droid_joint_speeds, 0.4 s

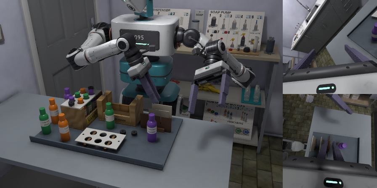R joints 80 1 -65 85 -99 86 -8, 429 163 1007, 1 46 -89, 100 -2 0, 22. L joints 18 57 7 129 -132 83 -11, 526 374 1054, 82 0 -57, -37 -76 -53, 128. Torso joints 341. Base. Camera 1412 439 1541, -85 -29 -45, -31 95 -2

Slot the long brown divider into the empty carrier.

[-0.02, 0.00, -0.02, 0.00, -0.01, -0.02, 0.00, 0.83, -0.01, 0.00, 0.01, 0.00, 0.00, -0.01, -0.01, 0.00, 0.000, 0.000, 0.000, 0.000]
